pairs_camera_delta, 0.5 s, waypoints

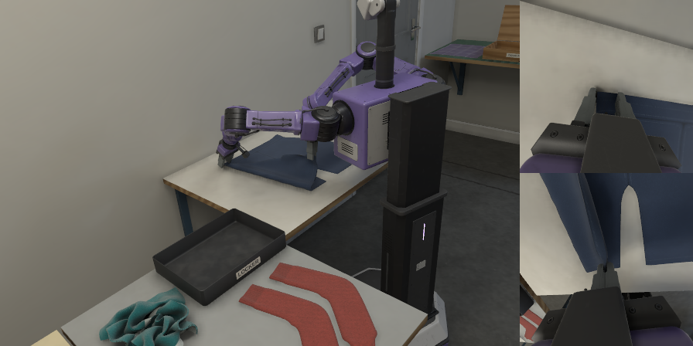R 207 -67 1802, 0 92 38, 71 -27 66, 4. L -159 -49 2035, -22 60 77, 69 -46 56, 37. Base. Camera 900, -10 -88 -46

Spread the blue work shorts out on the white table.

R: position x=+0 y=+0 z=+1 rotation rx=-0.1 ry=+0.0 rz=+0.0 grip=-3 | L: position x=+6 y=-3 z=+7 rotation rx=+0.0 ry=+0.5 rz=-0.1 grip=-10 | base forward=+0 left=+0 turn_left=-0.1
